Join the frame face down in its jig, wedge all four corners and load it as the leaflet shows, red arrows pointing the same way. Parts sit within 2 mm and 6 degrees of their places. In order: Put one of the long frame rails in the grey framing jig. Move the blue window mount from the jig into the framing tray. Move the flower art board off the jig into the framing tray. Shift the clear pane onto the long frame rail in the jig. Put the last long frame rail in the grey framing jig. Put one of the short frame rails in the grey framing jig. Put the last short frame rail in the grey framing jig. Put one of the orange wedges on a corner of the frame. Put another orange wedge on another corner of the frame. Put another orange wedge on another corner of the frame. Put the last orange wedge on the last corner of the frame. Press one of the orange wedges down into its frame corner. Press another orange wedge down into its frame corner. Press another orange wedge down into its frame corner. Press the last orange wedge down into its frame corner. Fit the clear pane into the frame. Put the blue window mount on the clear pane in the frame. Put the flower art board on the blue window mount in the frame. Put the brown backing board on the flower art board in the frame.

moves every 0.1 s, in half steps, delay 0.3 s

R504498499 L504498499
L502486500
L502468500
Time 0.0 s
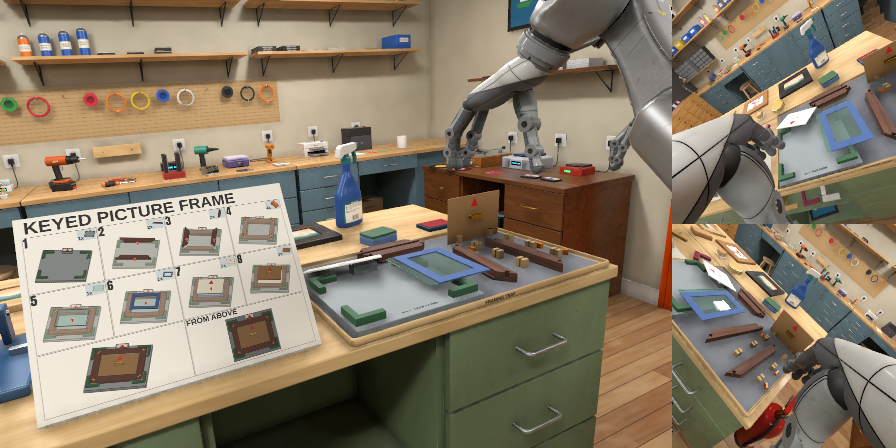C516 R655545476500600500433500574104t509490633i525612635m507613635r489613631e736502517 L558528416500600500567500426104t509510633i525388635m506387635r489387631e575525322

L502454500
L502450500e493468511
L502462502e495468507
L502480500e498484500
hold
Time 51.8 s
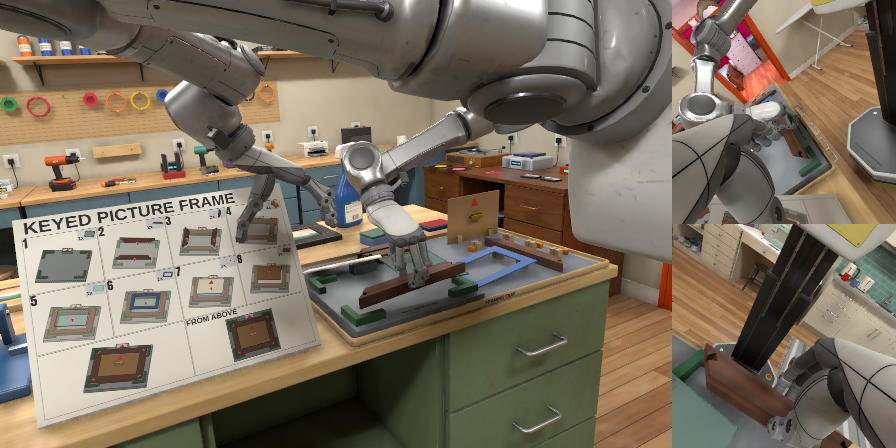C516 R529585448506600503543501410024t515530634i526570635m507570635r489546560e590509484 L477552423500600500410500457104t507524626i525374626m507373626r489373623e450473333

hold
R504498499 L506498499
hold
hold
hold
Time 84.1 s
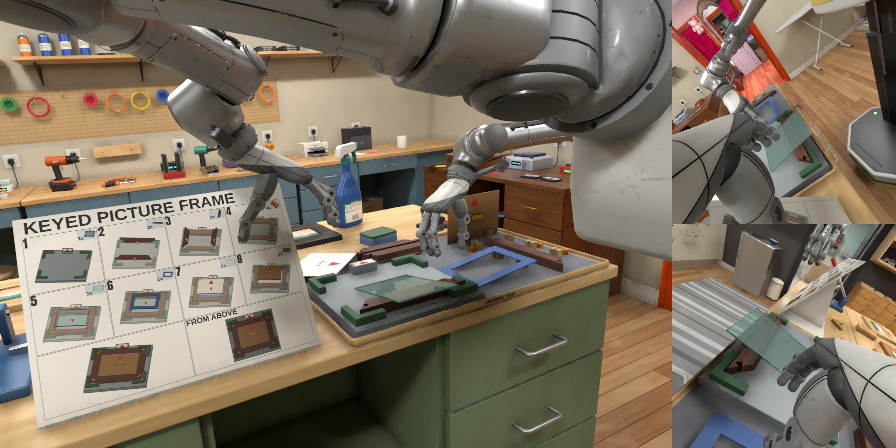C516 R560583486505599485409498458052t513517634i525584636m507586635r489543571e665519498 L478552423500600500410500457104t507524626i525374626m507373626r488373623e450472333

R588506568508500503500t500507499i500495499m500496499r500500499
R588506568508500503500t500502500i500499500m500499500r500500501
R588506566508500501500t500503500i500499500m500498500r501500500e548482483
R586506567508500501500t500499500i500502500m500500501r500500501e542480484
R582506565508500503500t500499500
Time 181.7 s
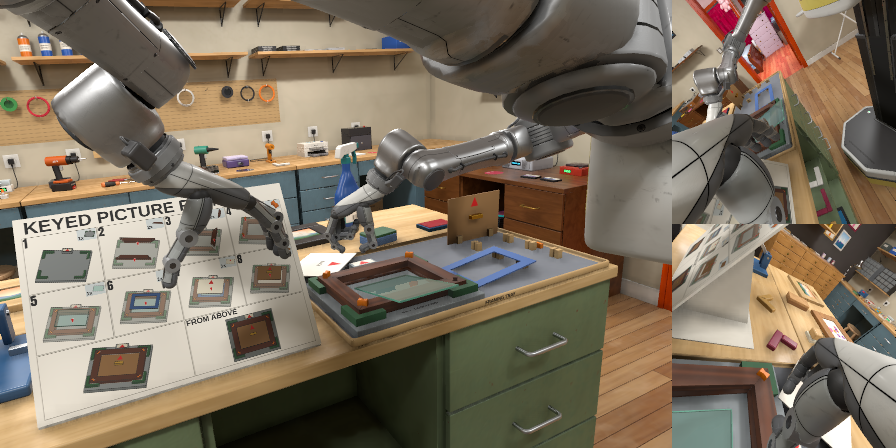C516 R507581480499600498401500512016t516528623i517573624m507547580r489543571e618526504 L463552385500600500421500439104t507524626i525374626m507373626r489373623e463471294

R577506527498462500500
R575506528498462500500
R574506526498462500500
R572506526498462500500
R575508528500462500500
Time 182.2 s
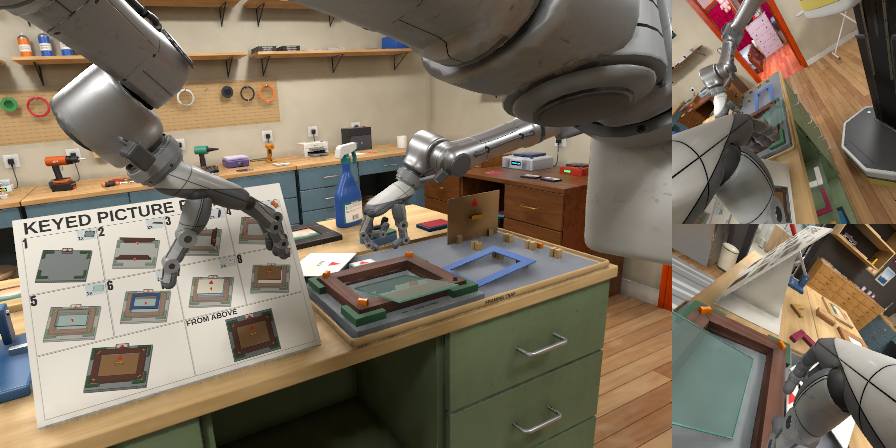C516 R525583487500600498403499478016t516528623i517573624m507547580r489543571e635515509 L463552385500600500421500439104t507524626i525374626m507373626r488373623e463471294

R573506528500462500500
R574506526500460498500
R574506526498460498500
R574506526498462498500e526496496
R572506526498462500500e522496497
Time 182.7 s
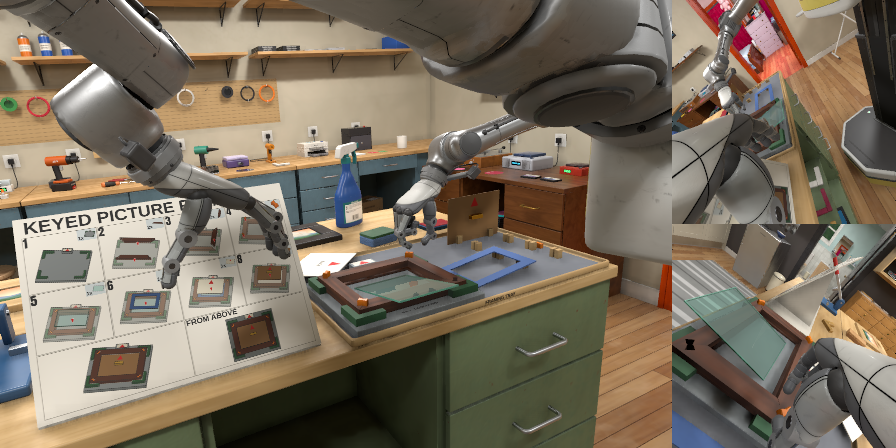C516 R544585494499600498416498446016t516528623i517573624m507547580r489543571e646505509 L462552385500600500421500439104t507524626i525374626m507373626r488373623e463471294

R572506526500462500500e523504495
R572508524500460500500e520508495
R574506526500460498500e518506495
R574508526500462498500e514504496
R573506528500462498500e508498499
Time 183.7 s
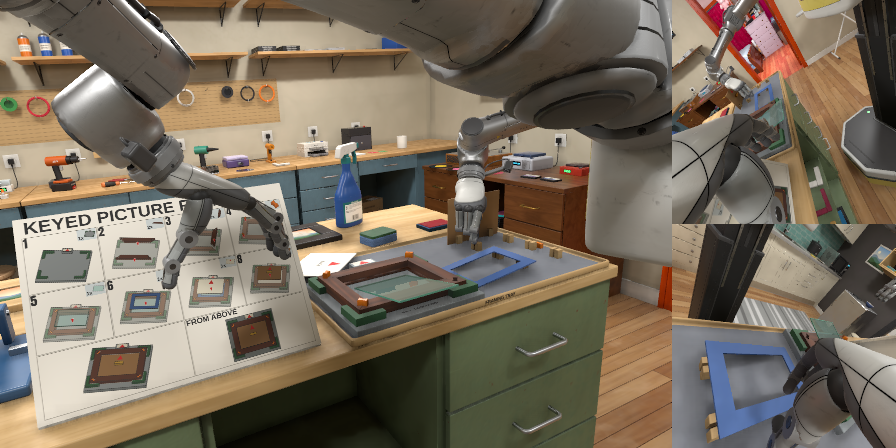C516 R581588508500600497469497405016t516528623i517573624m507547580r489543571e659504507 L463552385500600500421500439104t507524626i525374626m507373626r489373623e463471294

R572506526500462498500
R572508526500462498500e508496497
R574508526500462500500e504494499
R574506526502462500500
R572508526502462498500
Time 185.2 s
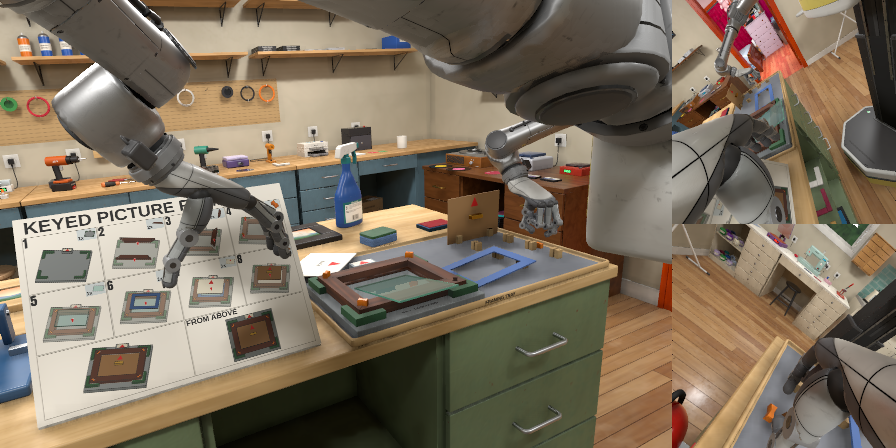C516 R623593524501600497546497411016t516528623i517573624m507547580r489543571e670502504 L463552385500600500421500439104t507524626i525374626m507373626r488373623e463471294

R501524496500506500500
R502524498
R500522498
R500520498
R502510498
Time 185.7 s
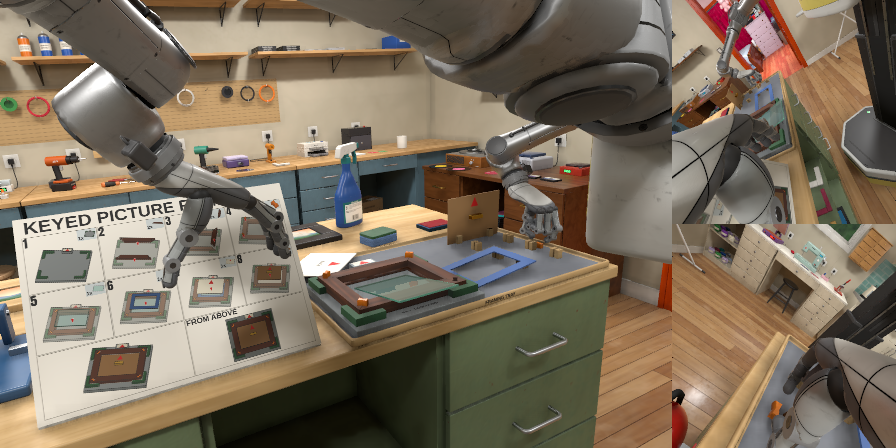C516 R623598524501600498543497410016t516528623i517573624m507547580r489543571e669505504 L463552385500600500421500439104t507524626i525374626m507373626r489373623e463471294

hold
hold
Rt500502500i500497500
Rt501506500i501494500
hold
Rt501506500i501494500
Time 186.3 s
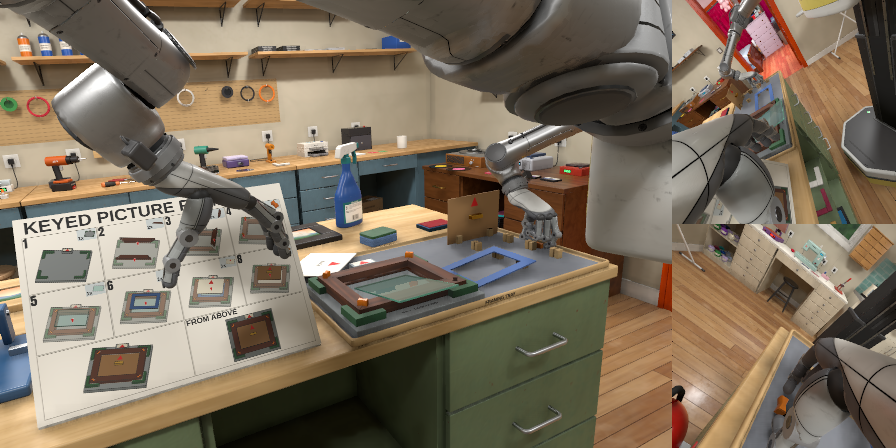C516 R623600524501600498543497410015t516528623i517573624m507547580r489543571e668507504 L463552385500600500421500439104t507524626i525374626m507373626r489373623e463471294

Rt501506500i501494500
Rt501506500i501494500
Rt500502499i500497498
Rt500505498i500495497m500500498r500500498
Rt501507497i501493496m500500496r500500497
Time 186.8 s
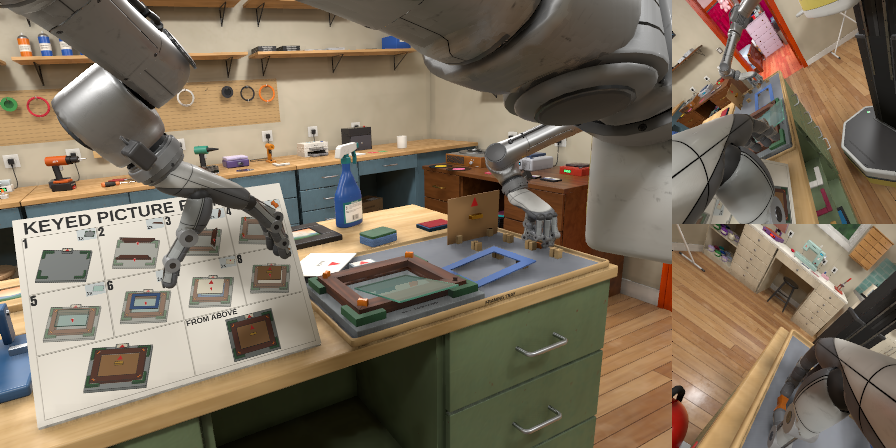C516 R623600524501600498543497410005t517535623i519566625m507547580r489543571e668507504 L463552385500600500421500439104t507524626i525374626m507373626r489373623e463471294

Rr500500497
Rt501508498i502492497m500500497r500500497
Rt500508498i501492497m500500497r500500497
Rt501508498m500500497r500500497
Rt501507498m500500497r500500497
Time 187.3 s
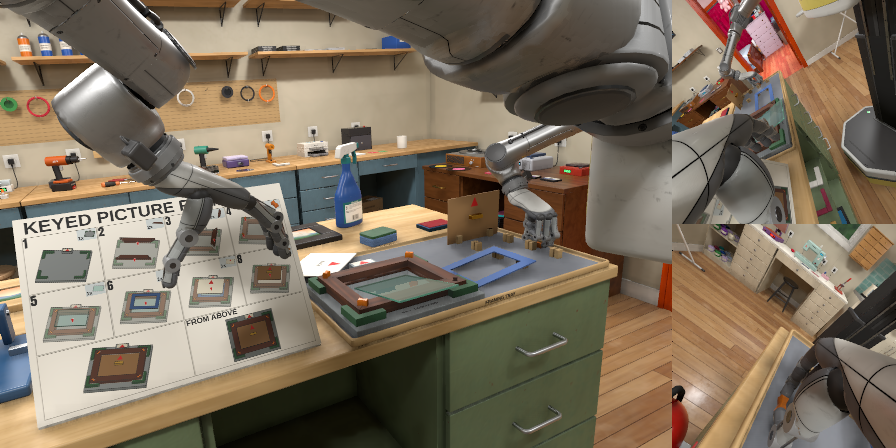C516 R623600524501600498543497410004t517536622i519565624m507547576r489543568e668507504 L463552385500600500421500439104t507524626i525374626m507373626r489373623e463471294

Rt500507498m500500497r500501497
R500498498
Rt500507498m500500497r500501498
hold
Rt500508498m500501498r500501498
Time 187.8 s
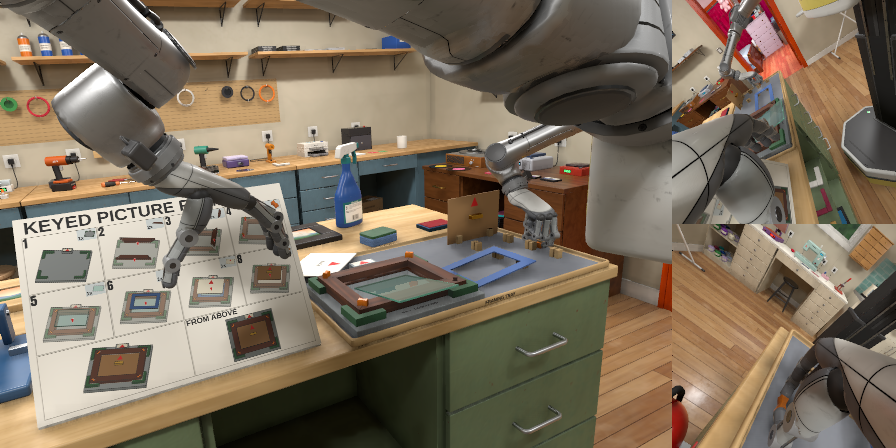C516 R623600524501600498543497410004t517536622i518565624m507547571r489544563e668507504 L463552385500600500421500439104t507524626i525374626m507373626r488373623e463471294

hold
hold
R500480498t500507498m500501499r500501499
R497458496t500507497e502474502
R488438488500504500500e504466501
R474434473500510500500e502468502
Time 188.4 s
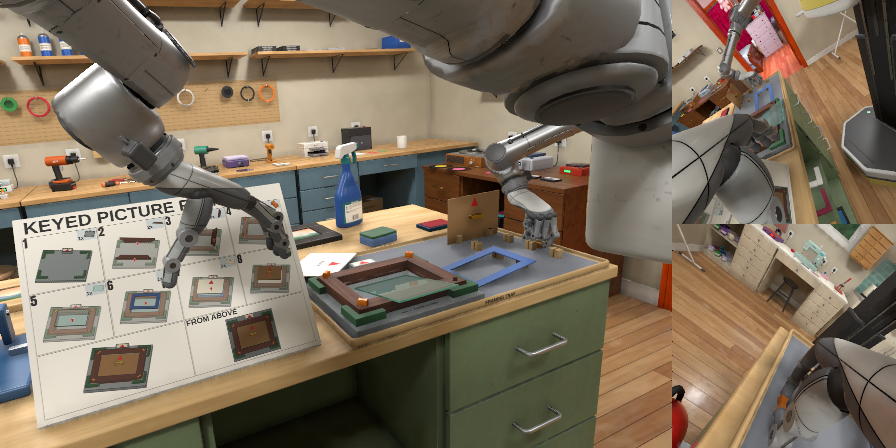C516 R623599524501600498543497410004t517536623i518565624m507548568r489546560e669506504 L463552385500600500421500439104t507524626i525374626m507373626r489373623e463471294

R451454452500518500500e498478502
R432478435500524500500
R423490426498526500500
R419492425498526500500
R419494425498528500500t500507498
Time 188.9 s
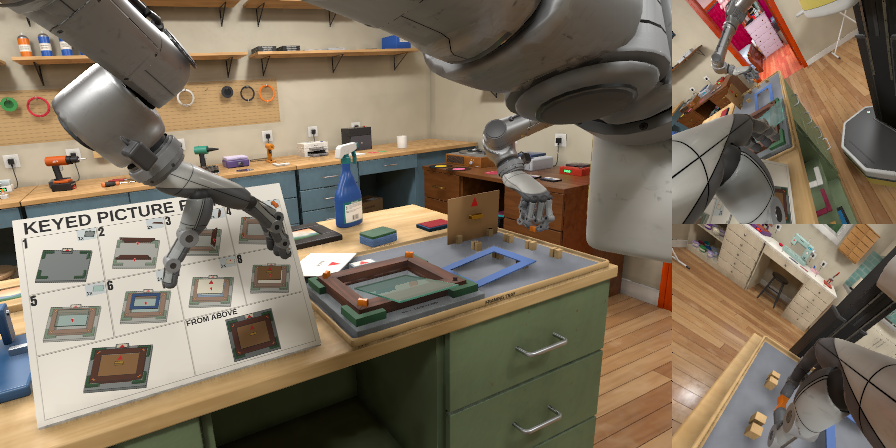C516 R613587515501600498532498405005t517536622i518565624m507549568r489546560e669499504 L463552385500600500421500439104t507524626i525374626m507373626r489373623e463471294

R421494424498528502500t500507498e475512508
R421494424498528502500t500507498e473512508
R421494424498528502500t500508498e469514508
R421494424498528502500t500508498e461518510
R421492424500528502500t500507498e459514510
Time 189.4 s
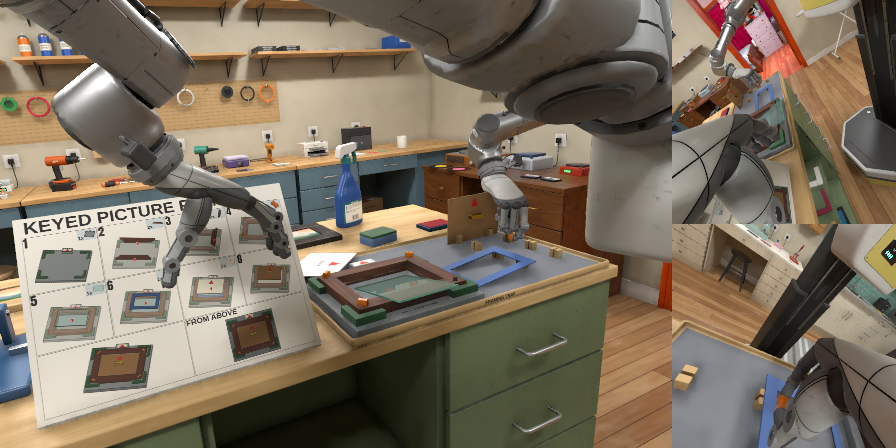C516 R592585496501600498509498400005t517536622i518565624m507549568r489546560e663502506 L463552385500600500421500439104t507524626i525374626m507373626r489373623e463470294

R421492424500528502500t500507498
R421492424498526502500t500508498
R421494424498526502500t500508498
R421494424498528502500t500508498
R423496426501528504500t500507498e444522504
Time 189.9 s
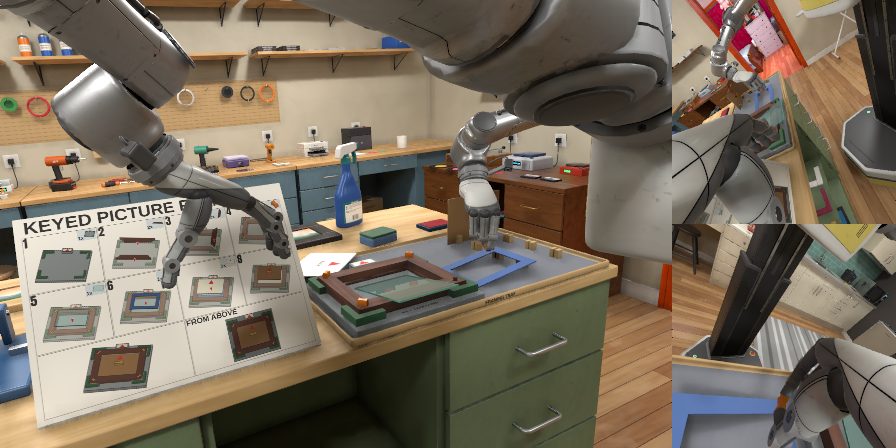C516 R572584477501600498485498401005t517536622i518565624m507549568r489546560e653506508 L463552385500600500421500439104t507524626i525374626m507373626r488373623e463471294

R428500433501526504500t500507498e442520502
R453520454498516502500t500507498
R480538477498508502500t500508498
R497532492t500508498
R502512500t500508498
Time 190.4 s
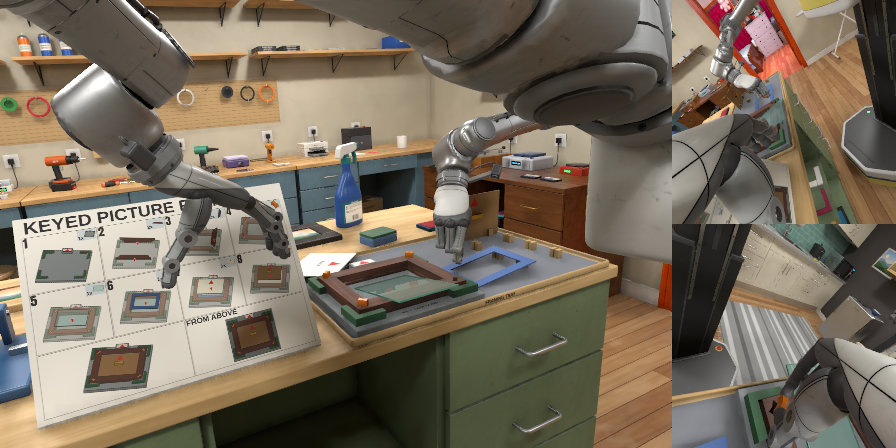C516 R553584460500600498464498407005t517536623i518565624m507549568r489546560e640511509 L462552385500600500421500439104t507524626i525374626m507373626r488373623e463471294

Rt500507497
Rt500507497
Rt500507497
R502504500t500507498
R504506501t500507498
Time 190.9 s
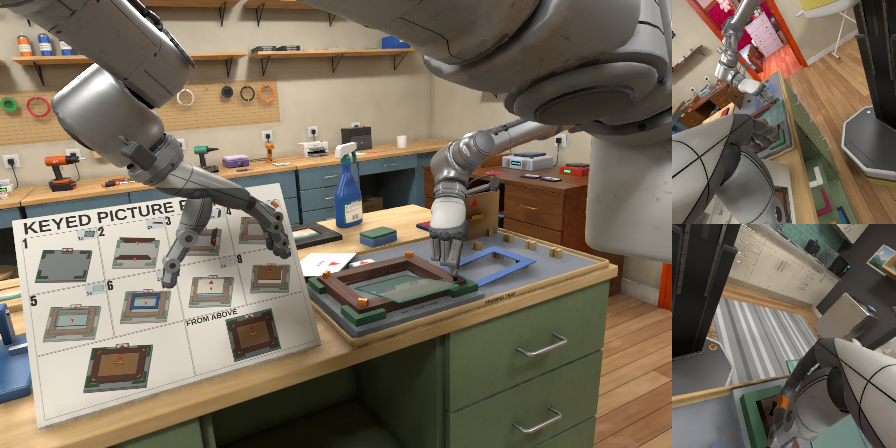C516 R553589459499600497463497407005t517536622i518565624m507549568r489546560e639514509 L463552385500600500421500439104t507524626i525374626m507373626r488373623e463471294

R504506501t500507498
R504506501t500508498
R504506499t500508498
R502504498t500508498
R502504498t500507498
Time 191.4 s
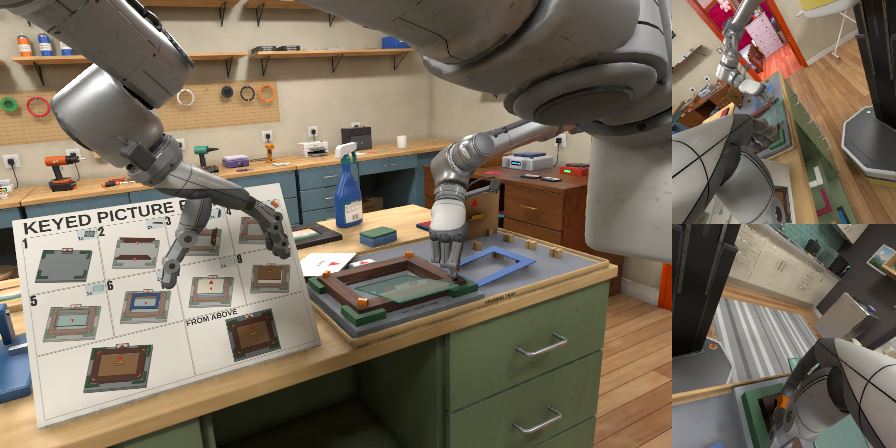C516 R553590459499600497463497407005t517536622i518565624m507549568r489546560e640515508 L462552385500600500421500439104t507524626i525374626m507373626r489373623e463471294

R502504500t500507498
Rt500507498
Rt500507498
Rt500507498
Rt499507498
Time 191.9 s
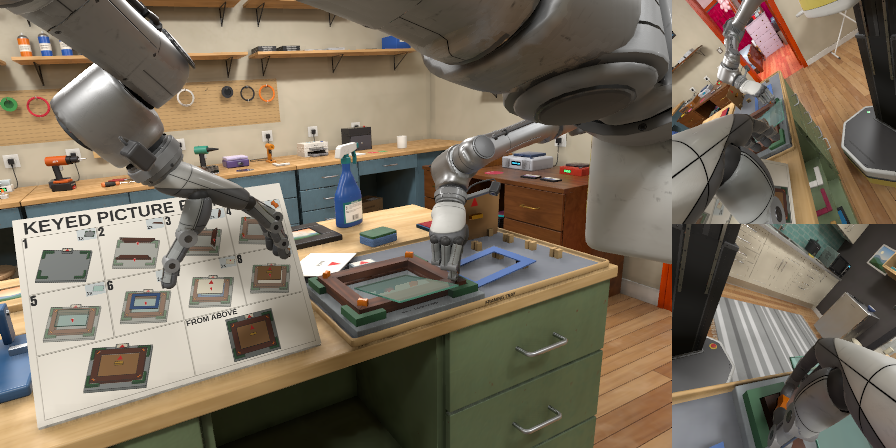C516 R553591459499600497463497407005t517536622i518565624m507549568r489546560e640516508 L463552385500600500421500439104t507524626i525374626m507373626r489373623e463471294

Rt499507498
R504500499t499507498
R504496499t499507498
R504496501t499507498
R504498501t499508498
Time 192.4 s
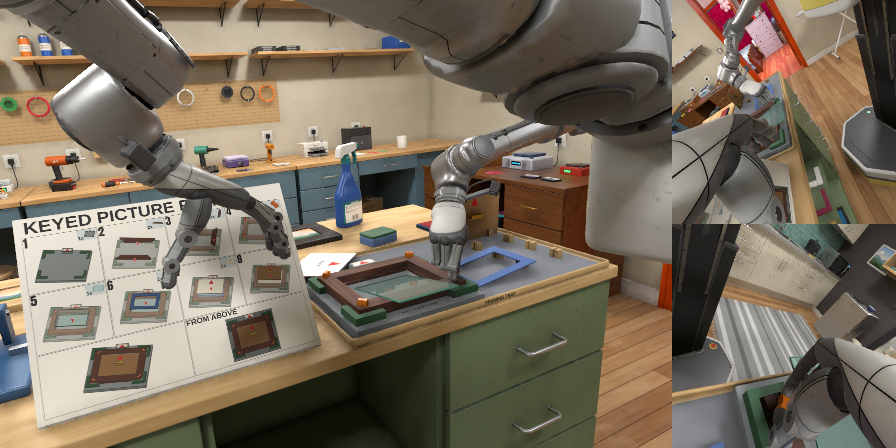C516 R553591459499600497463497407005t517536622i518565624m507549568r489546560e640516508 L462552385500600500421500439104t507524626i525374626m507373626r489373623e463471294

R504500499t499508498
R504502497t499508498
R502504498t499508498
R502504500t499508498
Rt499508498
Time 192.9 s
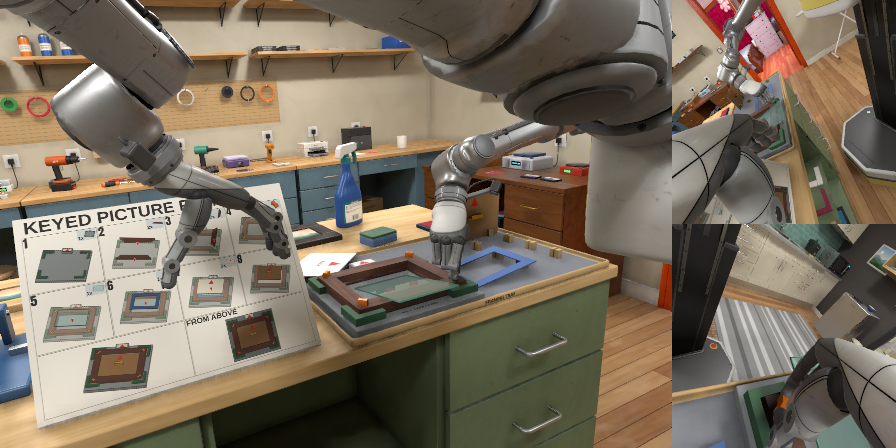C516 R553591459499600497463497407005t517536622i518565624m507549568r489546560e640516508 L462552385500600500421500439104t507524626i525374626m507373626r488373623e463471294

Rt499507498
Rt499507498
Rt499507498
Rt499507498
R502502500t499507498
R502504500t499507498
Rt499507498
Rt499507498
R504504501t499508498
Rt499508498
Rt499506498i501495498
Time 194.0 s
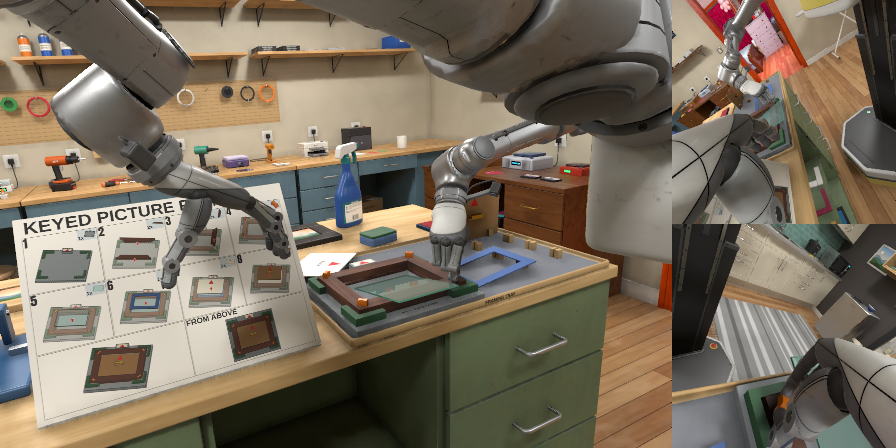C516 R553591459499600497463497407005t517536622i518565624m507549568r489546560e640516508 L462552385500600500421500439104t507524626i525374626m507373626r489373623e463471294

R504502499t500502499i501498499
R504500499t500499500i500500501
R502498500i500501500
Rt500499500
Rt500499500i500501500
R504498499t499497500i499503500
R504494499t499496500i499506500m500499504r500499503
R502490500m500499506r500499506
R502484500t500499500i500502500m500500506r500499506
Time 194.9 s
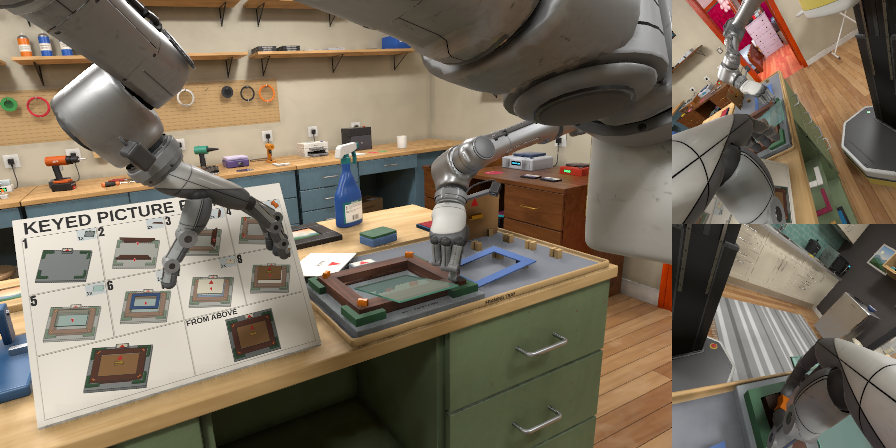C516 R553591459499600497463497407008t517533622i519567624m507549568r489546560e640516508 L462552385500600500421500439104t507524626i525374626m507373626r489373623e463471294

R502480500m500500507r500499506
R502478500m499500506r500499505
R502480500m499499505r500499504
R502486500
Rm500500501
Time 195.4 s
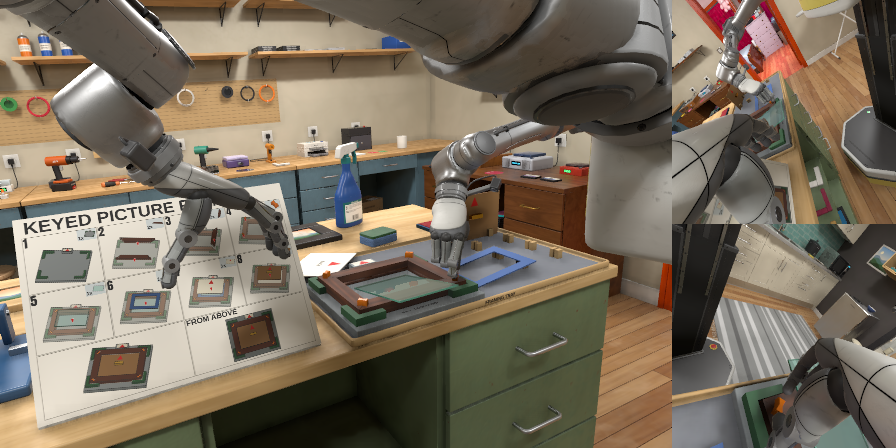C516 R553588459499600497463497407013t516530622i518572624m507548576r489545568e640514509 L462552385500600500421500439104t507524626i525374626m507373626r488373623e463471294

Rr500500501
hold
hold
hold
R504500499
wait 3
R501482504498496502500
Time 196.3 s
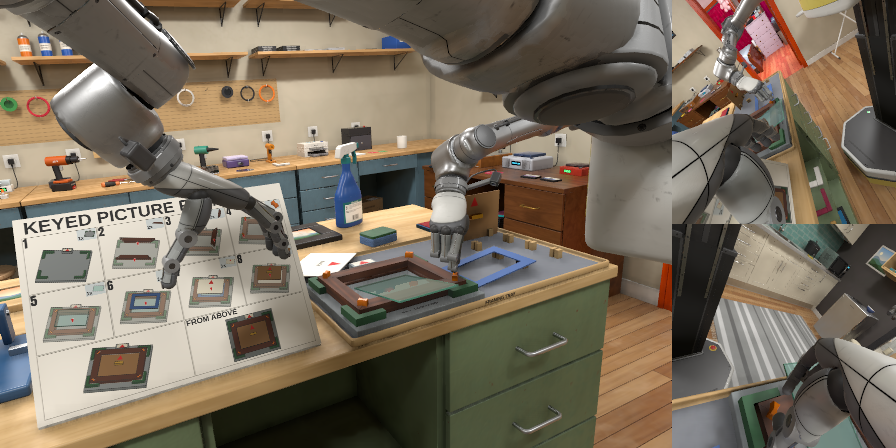C516 R553586459499600497463497407013t516530622i518572624m506547580r489544571e641513509 L462552385500600500421500439104t507524626i525374626m507373626r488373623e463471294

R497470508496492503500
R497476507
R500490502498498500500
hold
hold
hold
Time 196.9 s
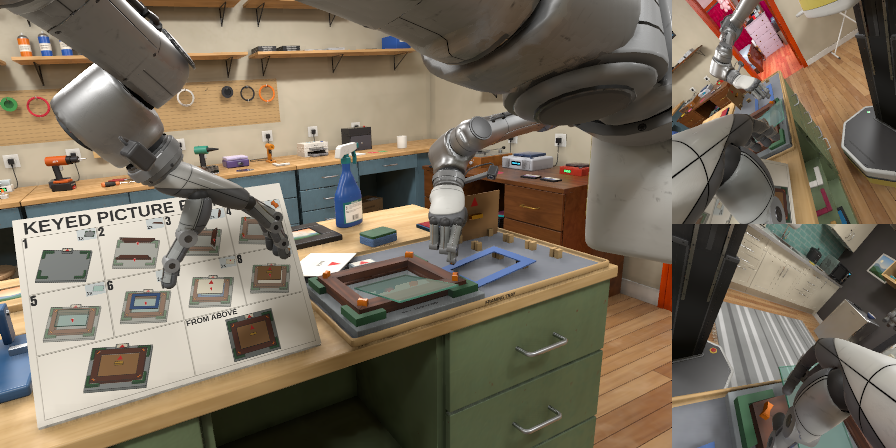C516 R552582460498600496466495406013t516530622i518572624m506547580r489544571e640511509 L462552385500600500421500439104t507524626i525374626m507373626r488373623e463471294

Rt501508502i499507504m500499505r500499501
Rt505529502i498537505m499509532r499500520
Rt510555493i503564494m497555555r497525550
Rt512560481i509565482m498603534r493580551
Rt509544478i510544477m499601499r493608513
Ri508519485r495584483
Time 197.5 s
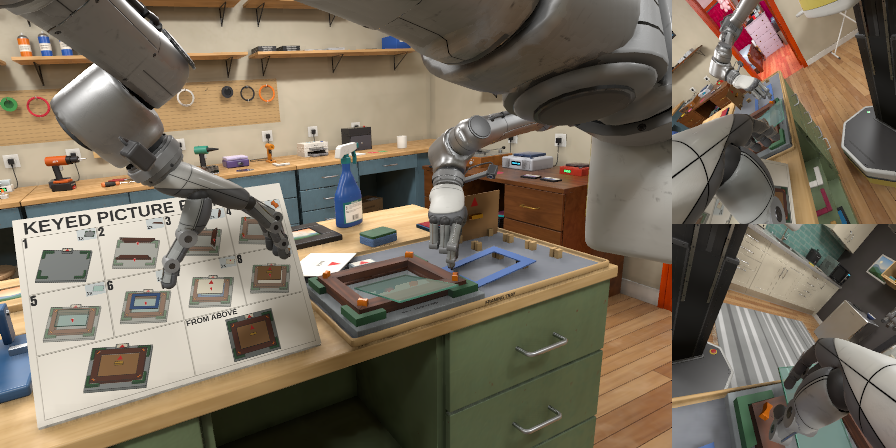C516 R552582460498600495466495406009t521558625i516610629m505559617r488545596e640511509 L462552385500600500421500439104t507524626i525374626m507373626r488373623e463471294

Rt502508492i504504496m501518487r499527486
Rt500499499i498488511m500499500r500502498
Rt498487501i491457528m499461518r501474515
Rt495468495i490422528m500409505r504428511
Rt494454486i495417514m502401467r507402474
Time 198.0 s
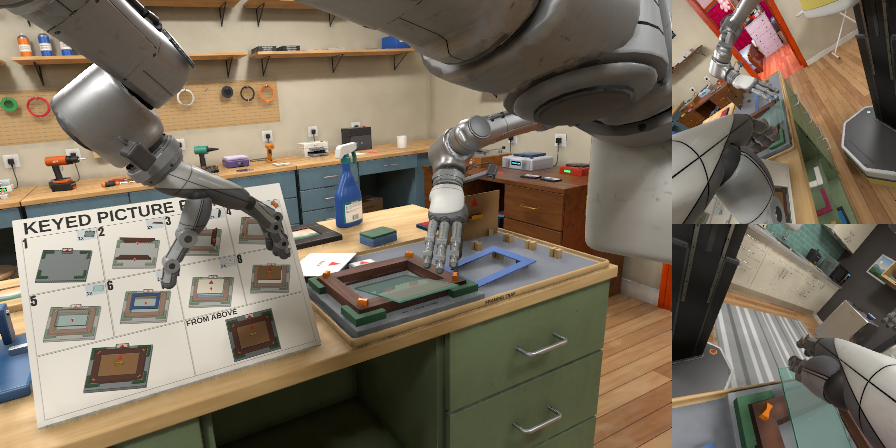C516 R552582460498600495466495406035t530602603i527649611m505658617r482647614e640511509 L462552385500600500421500439104t507524626i525374626m507373626r489373623e463471294

Rt495460484i501440499m503435449r506426448
Rt498479484i502469496m502478463r504471450
R502498498t500496491m501496488r501496477
Rt500497498i500496499m500499494r500500492
Rt500499499i500498499
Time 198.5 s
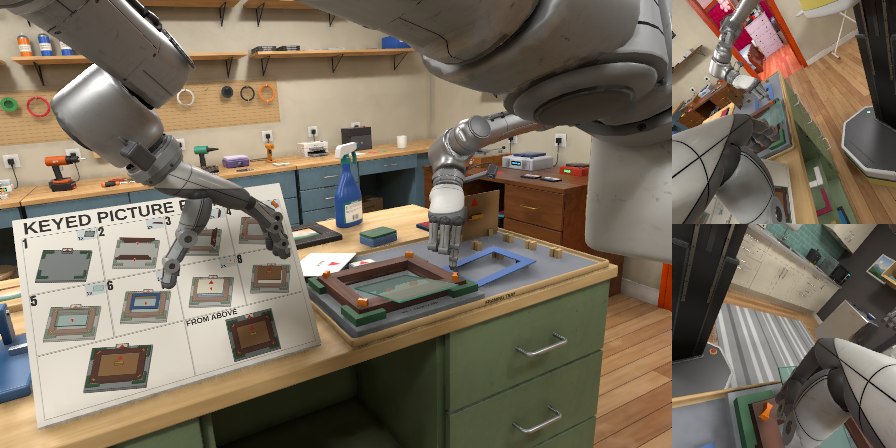C516 R552582460498600495466495406000t523551590i519554635m506548586r489543579e640511509 L462552385500600500421500439104t507524626i525374626m507373626r488373623e463471294

Rt500498499i500499500
hold
hold
R502506500
R504514499e492504499
R504516499
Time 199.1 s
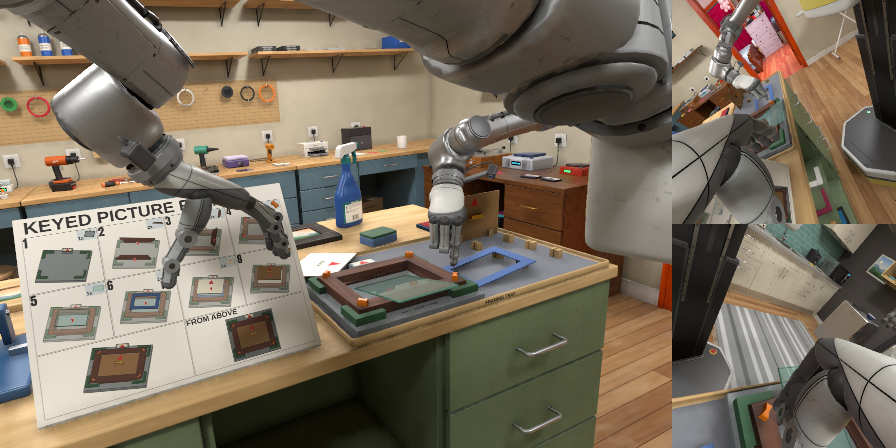C516 R552582460498600495466495406000t522548587i519552634m506547581r489543571e640511509 L462552385500600500421500439104t507524626i525374626m507373626r488373623e463471294

R502514500
R504514499
R504512499
R502512500
R502516500
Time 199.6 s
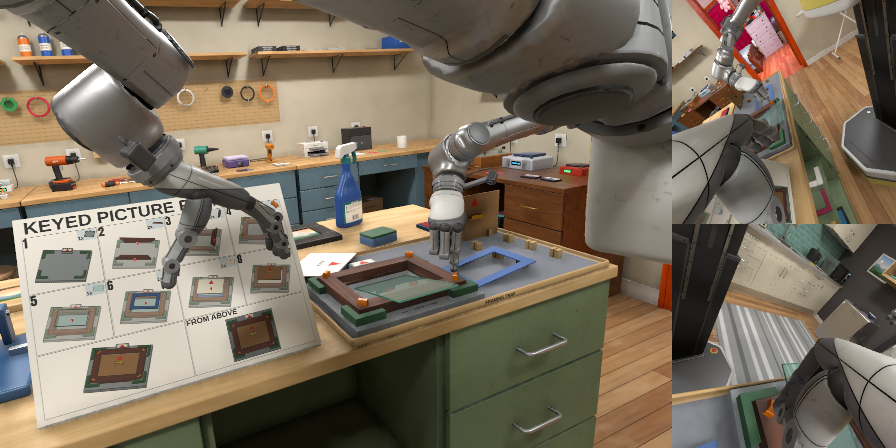C516 R552586460499600495466495406000t522547587i519552634m506547581r489543571e640513509 L462552385500600500421500439104t507524626i525374626m507373626r488373623e463471294

R504518499
R504518501
R504518501
R504518501
R504520501i500501500
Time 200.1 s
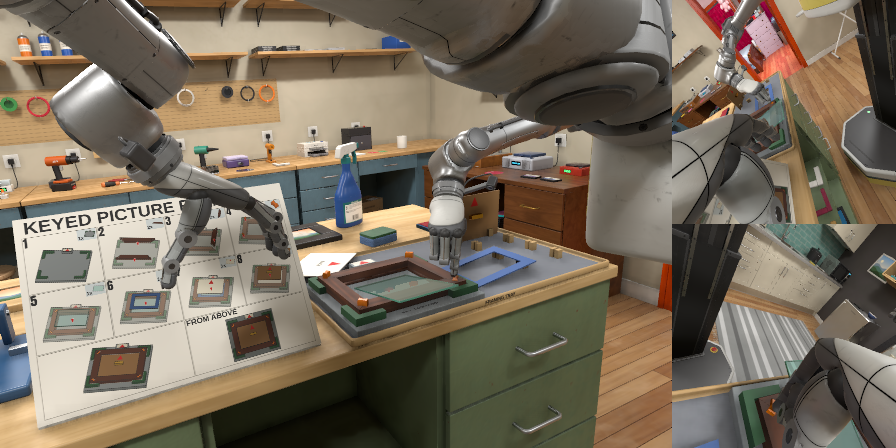C516 R552588460498600495466495406000t522547587i519551634m506547581r489543571e639514509 L462552385500600500421500439104t507524626i525374626m507373626r489373623e463471294

R504524501500498500500
Ri500502501
hold
hold
Ri499507502
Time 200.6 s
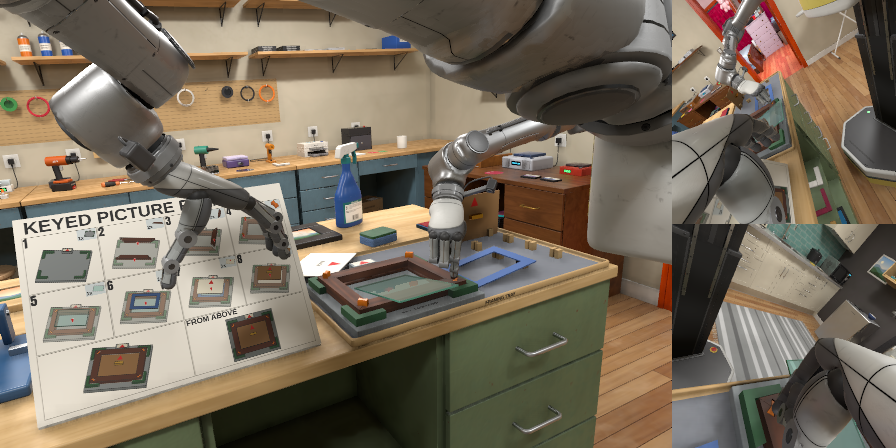C516 R552589459498600495467494406000t522547587i520547632m506547581r489543571e639516508 L462552384500600500421500439104t507524626i525374626m507373626r489373623e463471294

hold
R506510501
R504498499i498510503
R502486498i498510503
R501476496i498507502
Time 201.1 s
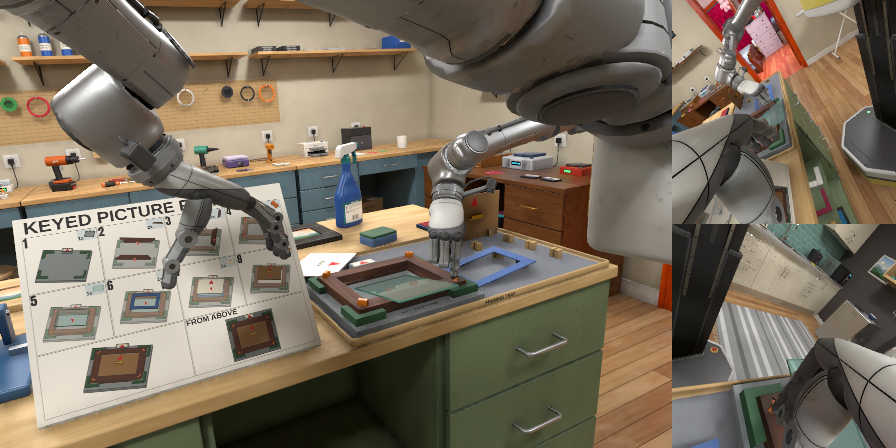C516 R552589460498600495467494406000t522547587i519548633m506547581r489543571e639515508 L463552385500600500421500439104t507524626i525374626m507373626r489373623e463471294

R501478494i500502501
Ri500499500
Ri500499500
hold
hold
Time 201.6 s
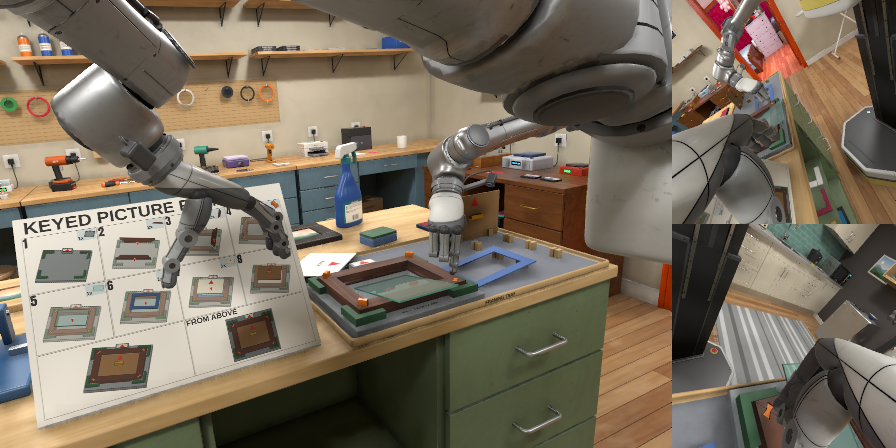C516 R552586459498600495467495406000t522547587i518554635m506547581r489543571e639514509 L463552385500600500421500439104t507524626i525374626m507373626r488373623e463471294

hold
R498476500
R488456504
R455464510e456484504
R420488519e421502499
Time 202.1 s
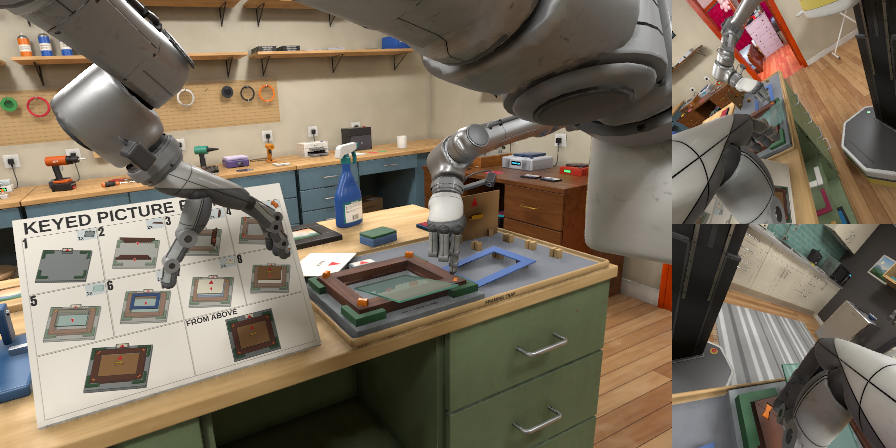C516 R552584460498600495467495406000t522547587i519552635m506547581r489543571e639513509 L462552385500600500421500439104t507524626i525374626m507373626r489373623e463471294

R396500525e404512493
R393502525e399516486
R392504523e398516480
R394502523e395514474
R394502525e396512468
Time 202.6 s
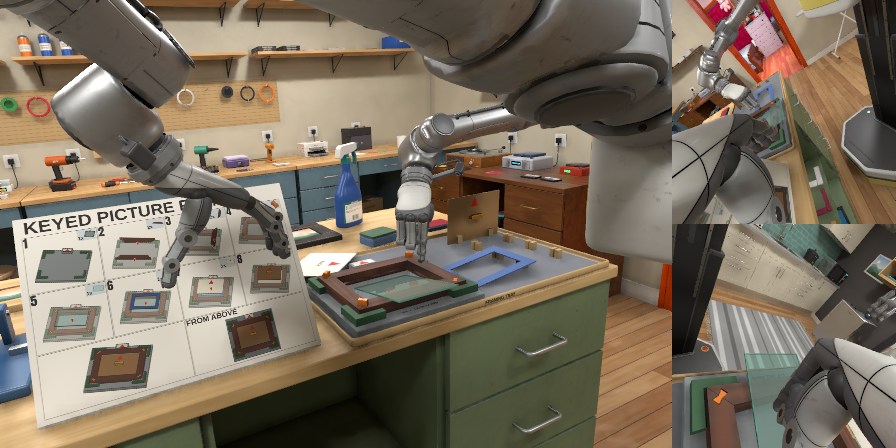C516 R531580465499600494467494406000t522547587i519552635m506547581r489543571e620513508 L462552385500600500421500439104t507524626i525374626m507373626r489373623e463471294

R394502525e398508462
R396502525
R400502524502502502500
R414502522
R434502517
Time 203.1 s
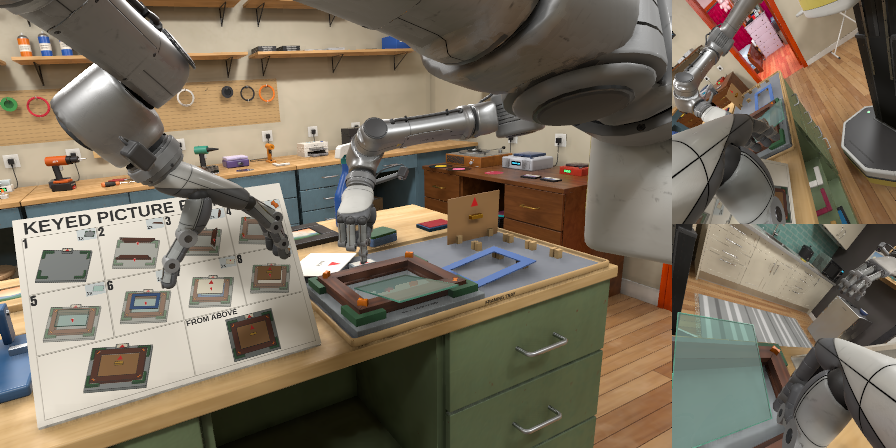C516 R503581471499600494467494406000t522547587i519552635m506547581r489543571e593515499 L462552385500600500421500439104t507524626i525374626m507373626r488373623e463471294

R465500509
R490498503
hold
hold
hold
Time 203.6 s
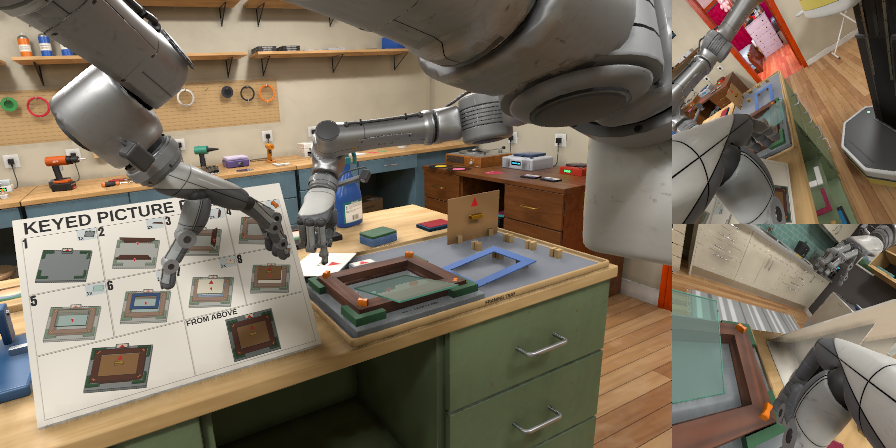C516 R488582474499600494467494406000t522547587i519552635m506547581r489543571e578516490 L462552385500600500421500439104t507524626i525374626m507373626r488373623e463471294

hold
R502506498
R504512497
R504514499
R504514499
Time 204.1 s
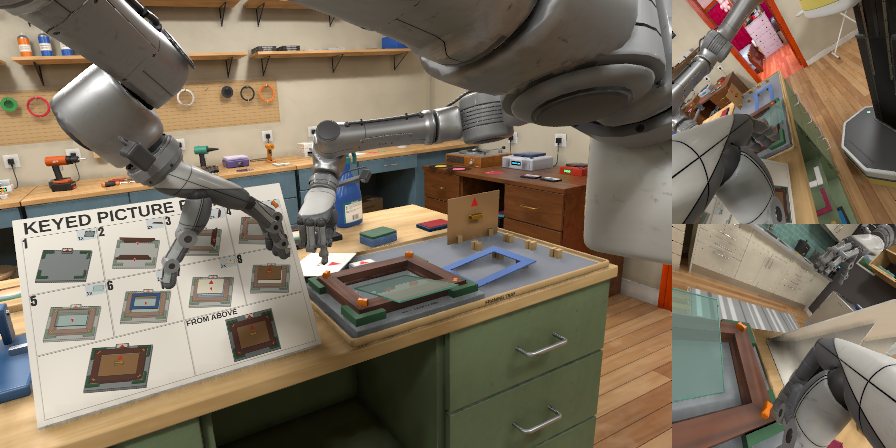C516 R488583474498600495467495406000t522547587i519552635m506547581r489543571e578516490 L462552385500600500421500439104t507524626i525374626m507373626r488373623e463471294

R504512499
R504512499
R504512499
R504516499i500499500
R504516501
